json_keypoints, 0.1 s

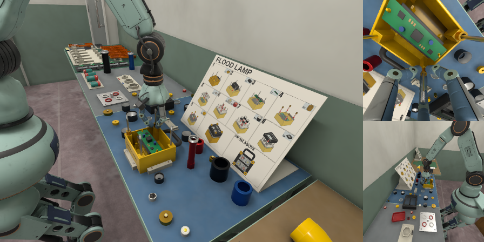R 365 -168 78, 3 0 -100, -17 99 0, 11, tips 0 -13 146, 11 7 147, -13 8 146. Base. Camera 123 -700 459, 46 71 -53, 85 -52 5
{"arm": {"points": [361.7, -168.5, 198.4, 367.4, -183.5, 78.4, 362.1, -152.5, 78.4], "thumb": [0.0, -12.8, 146.3], "index": [11.2, 6.9, 146.5], "middle": [-13.2, 7.5, 146.3]}, "base": [0.0, 0.0, 0.000]}

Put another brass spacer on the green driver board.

{"arm": {"points": [361.7, -168.5, 221.4, 368.1, -187.1, 101.4, 361.5, -149.0, 101.4], "thumb": [0.0, -16.8, 146.3], "index": [15.2, 8.9, 146.5], "middle": [-16.3, 9.1, 146.2]}}
